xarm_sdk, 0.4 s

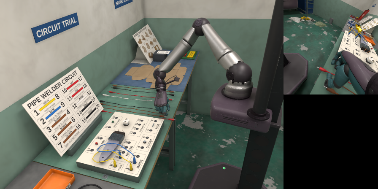R 398 89 823, -26 -5 -96, -23 97 1, 18, tips 17 22 107, 17 68 108, 6 44 75, -10 40 67, -21 39 59. Base. Camera -59 1083 1591, 46 -73 -50, -86 -50 -7
arm.set_servo_cartesian([397.9, 89.4, 823.3, 179.5, -15.5, -166.6])
arm.set_gripper_position(162)
arm.move_thumb(16.7, 22.2, 106.7)
arm.move_index(17.2, 67.5, 107.6)
arm.move_middle(6.4, 43.5, 74.5)
arm.move_ring(-9.9, 40.1, 66.6)
arm.move_little(-20.9, 39.3, 59.2)
base.move(0.0, 0.0, 0.0)

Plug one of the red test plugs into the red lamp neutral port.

arm.set_servo_cartesian([396.7, 91.0, 820.3, 179.9, -14.2, -160.7])
arm.set_gripper_position(117)
arm.move_thumb(18.1, 26.9, 106.2)
arm.move_index(17.5, 64.2, 107.8)
arm.move_middle(5.4, 43.5, 74.5)
arm.move_ring(-10.0, 40.1, 65.9)
arm.move_little(-21.0, 39.1, 59.4)
base.move(0.0, -0.1, 0.0)
